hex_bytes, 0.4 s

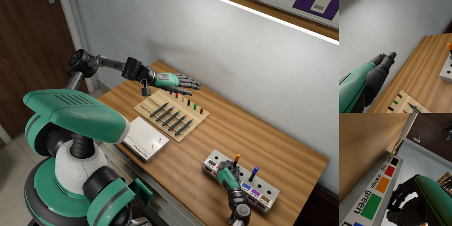R 271 892 502, 54 23 81, -83 -1 56, 12, tips 15 31 125, 24 58 126, 6 58 125, -11 43 56, -22 42 50. L 31 681 671, 24 97 4, -93 24 -29, 30, tips 56 -104 75, 27 -143 97, 4 -153 102, -17 -145 97, -40 -123 85. Base. Camera 970, 1 75 66, 100 -2 0

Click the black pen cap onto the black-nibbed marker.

7D988D57C8148D683BB987FD7C980080486F8008008568008037FD8338077E6842800800800800800800B25800800800800800800800800800800800800800800800800800800
